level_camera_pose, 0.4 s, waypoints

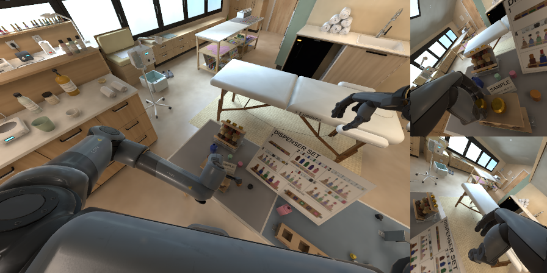R 464 333 323, 0 100 1, 8 -1 100, 40, tips 16 19 124, 26 75 124, 6 75 125, -13 40 67. L 58 622 277, 1 100 1, -12 1 -99, 23, tips 16 -26 125, 25 -65 125, 6 -67 126, -13 -40 67. Base. Camera 1650, 0 79 61, 100 0 0
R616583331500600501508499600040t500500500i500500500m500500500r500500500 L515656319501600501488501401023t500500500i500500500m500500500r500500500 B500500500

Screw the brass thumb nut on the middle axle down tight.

R616583331500600501508500600040i500501500m500499499 L515656319501600500459500409007t501490497i500504498m500506497r500500497
